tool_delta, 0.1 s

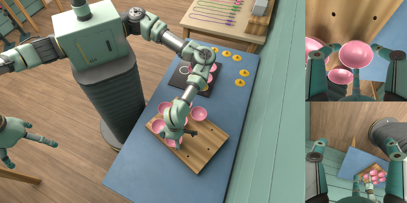R -463 566 205, 0 100 0, 53 0 85, 142, tips 0 -82 147, 71 41 147, -71 41 147. L 39 856 322, 0 100 0, 26 0 -97, 82, tips 0 49 147, 43 -25 147, -43 -24 147. Base. Camera 952, -6 84 54, 100 8 0

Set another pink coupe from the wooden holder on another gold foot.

R500500500 L500500500500500500482t500487498i484509497m516509497 B500500500
